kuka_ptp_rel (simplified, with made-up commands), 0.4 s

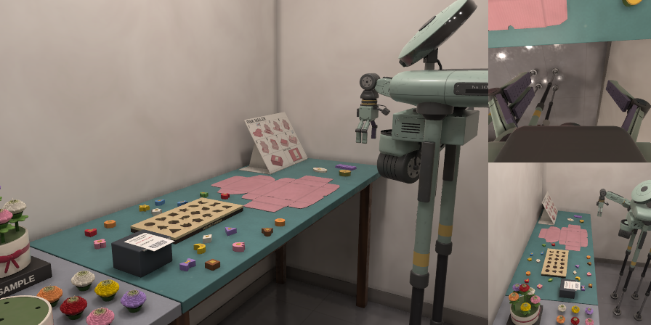R joints 111 109 -66 104 115 -107 1, 475 -350 1012, 0 0 -100, 0 -100 0, 120. Torso joints 589. Base. Camera -218 1412 1331, 59 -78 -22, -80 -60 -2

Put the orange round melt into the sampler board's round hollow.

PTP_REL {A1 0.25, A2 0.00, A3 0.23, A4 0.14, A5 0.10, A6 -0.04, A7 -0.03}
SET_base({forward 115.1, left -30.8, turn_left 1.22})
